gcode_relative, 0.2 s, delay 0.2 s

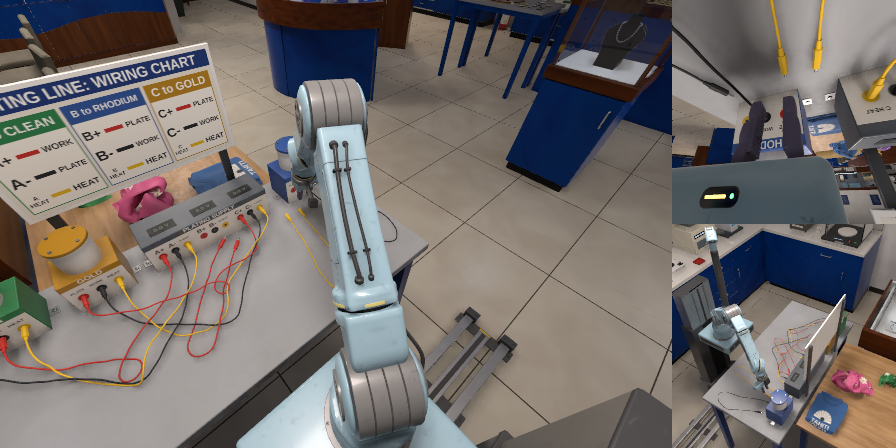R 616 -253 89, 27 -3 -96, 11 99 0, 22. Base. Camera 1 133 713, 52 -45 -72, -65 -76 0

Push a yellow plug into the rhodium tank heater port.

G91 G1 X1.5 Y1.0 Z-8.0
